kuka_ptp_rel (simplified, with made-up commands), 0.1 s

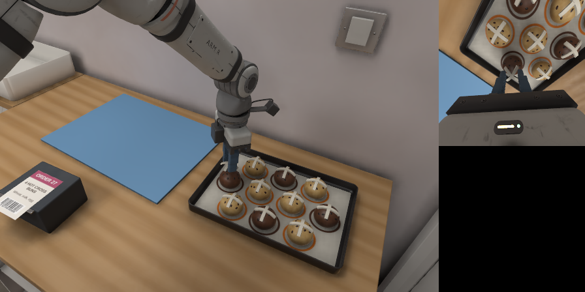R joints 12 49 84 0 47 30, 669 -129 73, 0 0 -100, -67 -74 0, 25. Torso joints 556. Base. Camera 182 -363 558, 68 37 -63, 50 -86 4

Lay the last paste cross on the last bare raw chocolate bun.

PTP_REL {A1 -0.04, A2 0.39, A3 -0.01, A4 -0.03, A5 -0.42, A6 0.06}
GRIP(22.7)
